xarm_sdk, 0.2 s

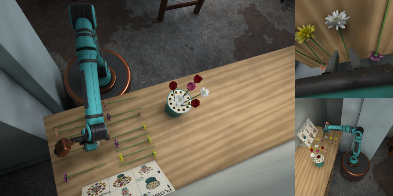R 594 -302 882, -8 -41 -91, 98 -19 0, 28. Base. Camera 832 -184 1968, -26 28 -92, 51 85 11
arm.set_servo_cartesian([593.7, -302.4, 881.9, -179.9, 24.7, 79.1])
arm.set_gripper_position(219)
base.move(0.0, 0.0, 0.0)

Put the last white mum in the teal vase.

arm.set_servo_cartesian([593.7, -311.3, 871.9, -180.0, 26.3, 79.1])
base.move(0.0, -0.1, 0.0)
